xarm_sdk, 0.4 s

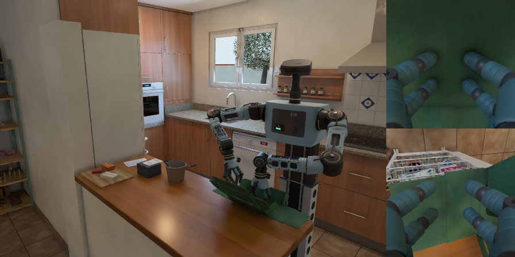R 360 -173 980, 3 34 -94, -1 94 34, 30, tips 19 -23 131, 19 23 131, -19 23 131, -19 -23 131. L 415 24 958, 0 0 -100, 0 100 0, 29, tips 19 22 131, 19 -23 131, -19 -23 131, -19 23 131. Base. Camera 1491 662 1627, -67 -70 -23, -72 69 -1
right.set_servo_cartesian([359.5, -173.2, 979.6, 160.4, 1.9, 179.8])
right.set_gripper_position(230)
right.move_thumb(19.0, -23.0, 130.9)
right.move_index(18.6, 23.3, 130.9)
right.move_middle(-18.6, 23.1, 130.9)
right.move_ring(-18.6, -23.3, 131.0)
left.set_servo_cartesian([415.2, 24.1, 957.6, 179.8, 0.1, 179.9])
left.set_gripper_position(224)
left.move_thumb(18.6, 22.5, 131.0)
left.move_index(18.6, -23.2, 130.8)
left.move_middle(-18.6, -23.3, 130.8)
left.move_ring(-18.6, 22.7, 131.0)
base.move(0.0, 0.0, 0.0)

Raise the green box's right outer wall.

right.set_servo_cartesian([330.7, -185.4, 983.7, 168.0, 3.8, 179.6])
right.set_gripper_position(231)
right.move_index(18.6, 23.5, 131.0)
right.move_middle(-18.6, 23.4, 131.0)
right.move_ring(-18.6, -22.8, 131.7)
left.set_servo_cartesian([414.8, 24.6, 951.9, 180.1, 0.1, 180.0])
left.set_gripper_position(249)
left.move_thumb(18.7, 24.5, 132.0)
left.move_index(18.6, -24.8, 131.1)
left.move_middle(-18.6, -23.4, 130.9)
left.move_ring(-18.6, 22.9, 131.5)
base.move(-0.1, 0.1, 0.0)
